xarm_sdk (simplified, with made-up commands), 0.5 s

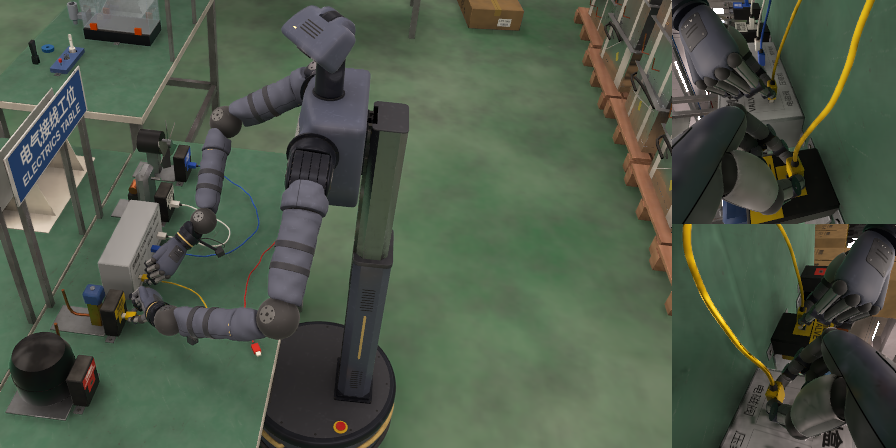R 506 164 55, 75 0 -66, 1 100 1, 6, tips 16 32 124, 16 61 125, 7 45 63, -10 42 56, -22 42 51. L 510 302 56, 77 -5 -64, 1 100 -8, 6, tips 19 -31 124, 18 -60 126, 7 -45 63, -10 -43 56, -22 -42 51. Base. Camera -21 1491 1481, 1 -75 -66, -99 -8 7
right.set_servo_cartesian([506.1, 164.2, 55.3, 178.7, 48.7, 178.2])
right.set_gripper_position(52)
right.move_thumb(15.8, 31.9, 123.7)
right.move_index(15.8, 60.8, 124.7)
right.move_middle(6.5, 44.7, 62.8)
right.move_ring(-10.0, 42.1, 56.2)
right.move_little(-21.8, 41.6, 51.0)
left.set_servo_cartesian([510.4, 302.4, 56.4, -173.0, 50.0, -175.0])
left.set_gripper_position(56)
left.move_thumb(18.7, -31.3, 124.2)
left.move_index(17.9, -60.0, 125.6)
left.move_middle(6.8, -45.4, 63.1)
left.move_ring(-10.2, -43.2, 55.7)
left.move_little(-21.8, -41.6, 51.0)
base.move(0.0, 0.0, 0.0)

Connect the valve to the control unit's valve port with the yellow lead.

right.set_servo_cartesian([519.4, 161.7, 55.8, 181.4, 48.8, 183.2])
right.set_gripper_position(0)
right.move_thumb(17.4, 50.4, 117.2)
right.move_index(18.3, 44.5, 118.5)
right.move_middle(6.5, 44.7, 62.7)
right.move_ring(-10.2, 42.3, 56.0)
right.move_little(-21.4, 41.4, 51.4)
left.set_servo_cartesian([523.2, 303.9, 56.9, -175.8, 50.3, -179.9])
left.set_gripper_position(0)
left.move_thumb(19.6, -51.6, 117.0)
left.move_index(18.6, -40.6, 118.2)
left.move_middle(6.8, -45.4, 63.0)
left.move_ring(-10.4, -43.5, 55.4)
left.move_little(-21.4, -41.5, 51.0)
base.move(-0.3, 0.0, 0.1)
